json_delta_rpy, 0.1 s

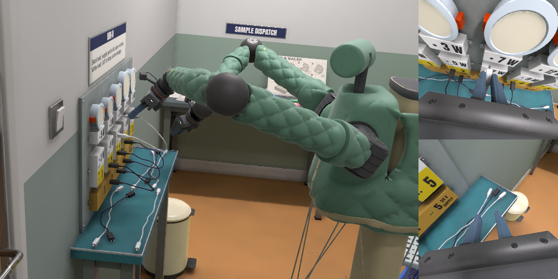R 723 -294 905, 54 -46 -71, -65 -76 0, 28. L 859 16 1060, 71 0 -71, 0 -100 0, 12. Base. Camera 524 1734 1591, 3 -94 -33, -100 -6 8

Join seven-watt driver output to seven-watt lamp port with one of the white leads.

{"right": {"position": {"x": 2.5, "y": -3.7, "z": -2.6}, "rotation": {"roll": 0.0, "pitch": 0.0, "yaw": -1.5}, "grip": 0.20}, "left": {"position": {"x": 3.0, "y": 0.1, "z": 0.3}, "rotation": {"roll": 0.1, "pitch": 0.3, "yaw": -0.3}, "grip": 0.00}}
